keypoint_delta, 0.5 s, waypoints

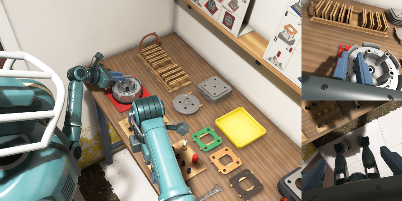R -9 759 454, 0 100 0, 32 0 -95, 110. L -134 980 997, 76 49 43, 49 0 -87, 17. Base. Camera 1047, 0 75 66, 100 0 0

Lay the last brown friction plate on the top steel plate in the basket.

R500499500 L507463509501508490491500514 B501500500
